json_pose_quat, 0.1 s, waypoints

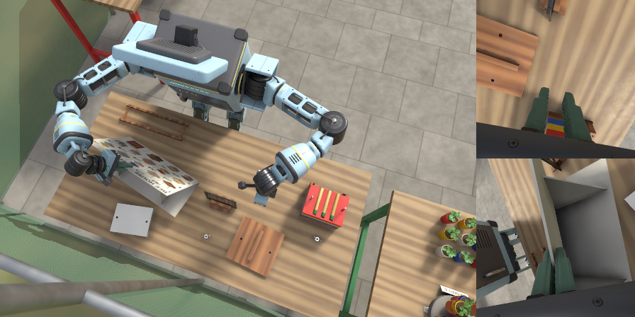R 494 -140 299, -37 44 -82, 84 -22 -50, 3. L 422 395 224, 1 -1 -100, -100 0 -1, 20. Base. Camera 730 440 1540, -31 -14 -94, -32 95 -3
{"right": {"position": [0.494, -0.140, 0.299], "rotation": [0.300, -0.780, -0.549, 0.025], "gripper": 0.003}, "left": {"position": [0.422, 0.395, 0.224], "rotation": [0.002, -0.707, 0.707, -0.008], "gripper": 0.020}, "base": [0.000, 0.000, 0.000]}

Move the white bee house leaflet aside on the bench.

{"right": {"position": [0.506, -0.231, 0.300], "rotation": [0.301, -0.863, -0.405, -0.024], "gripper": 0.000}, "left": {"position": [0.422, 0.394, 0.224], "rotation": [0.002, -0.711, 0.703, -0.008]}, "base": [0.000, 0.000, -0.001]}
